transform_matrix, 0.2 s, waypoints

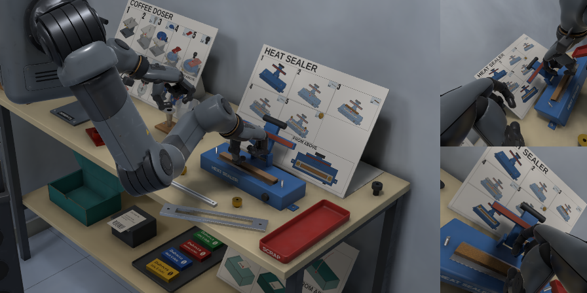R 552 -10 79, 12 4 -99, 97 20 13, 11, tips 17 27 107, 26 66 109, 6 44 75, -13 40 67. L 429 180 170, 30 -5 -95, -94 12 -31, 13, tips 18 -26 107, 26 -67 109, 6 -44 75, -13 -40 67. Base. Camera -170 -1378 1001, 37 79 -50, 91 -41 2
right matrix: -0.201 0.972 0.120 0.552 0.980 0.197 0.040 -0.010 0.015 0.126 -0.992 0.079; gripper: 0.011; thumb: 0.017 0.027 0.107; index: 0.026 0.066 0.109; middle: 0.006 0.044 0.075; ring: -0.013 0.040 0.067
left matrix: -0.134 -0.943 0.303 0.429 -0.991 0.124 -0.050 0.180 0.010 -0.307 -0.952 0.170; gripper: 0.013; thumb: 0.018 -0.026 0.107; index: 0.026 -0.067 0.109; middle: 0.006 -0.044 0.075; ring: -0.013 -0.040 0.067
base: 0.000 0.000 0.000

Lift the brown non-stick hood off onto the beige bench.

right matrix: -0.201 0.972 0.119 0.552 0.980 0.197 0.039 -0.010 0.015 0.125 -0.992 0.048; gripper: 0.012
left matrix: -0.133 -0.944 0.303 0.429 -0.991 0.123 -0.050 0.180 0.010 -0.307 -0.952 0.170; thumb: 0.017 -0.025 0.107; index: 0.025 -0.067 0.109; middle: 0.006 -0.043 0.075; ring: -0.013 -0.040 0.066
